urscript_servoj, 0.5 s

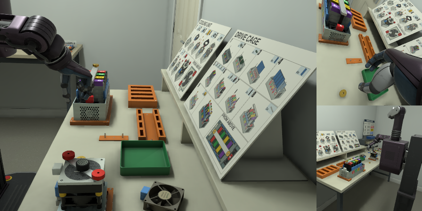R joints 116 81 -118 73 126 -68 -60, 454 -457 195, 0 1 -100, 71 70 1, 36, tips 12 15 104, 20 64 105, 5 64 105, -8 34 55, -18 32 50. Torso joints 650. Base. Camera 585 -1165 458, 12 92 -37, 99 -11 6
servoj([2.0180, 1.4190, -2.0652, 1.2783, 2.2068, -1.1793, -1.0525])
rq_move(140)
set_thumb([0.012, 0.015, 0.104])
set_index([0.020, 0.064, 0.105])
set_middle([0.005, 0.064, 0.105])
set_ring([-0.008, 0.034, 0.055])
set_little([-0.018, 0.032, 0.050])
set_torso([0.650])
set_base([0.000, 0.000, 0.0000])

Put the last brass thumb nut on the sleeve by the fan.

servoj([1.5789, 1.2956, -2.0478, 1.0189, 2.5433, -1.0267, -1.5161])
rq_move(141)
set_thumb([0.013, 0.014, 0.104])
set_index([0.020, 0.064, 0.106])
